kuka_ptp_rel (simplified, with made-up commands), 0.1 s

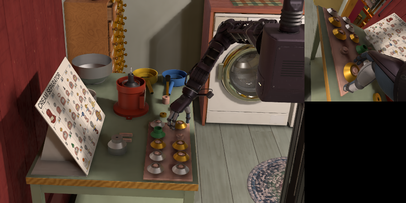R joints 54 71 -97 123 30 -31 39, 370 -185 18, 1 1 -100, 76 64 1, 67, tips 13 -1 104, 20 79 105, 5 79 105, -9 34 56, -18 32 50. Torso joints 640. Base. Camera 418 1341 892, 4 -89 -45, -100 -5 2

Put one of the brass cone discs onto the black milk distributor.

GRIP(67.3)
